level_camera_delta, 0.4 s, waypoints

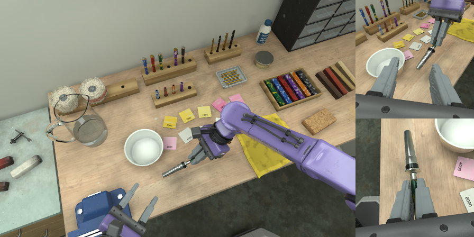R 41 720 215, -52 81 -29, -43 5 90, 10. L -101 633 89, 41 39 82, 82 25 -52, 50. Camera 818, -2 89 45, 100 2 0

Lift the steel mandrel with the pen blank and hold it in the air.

R451440480505479469490 L499500500
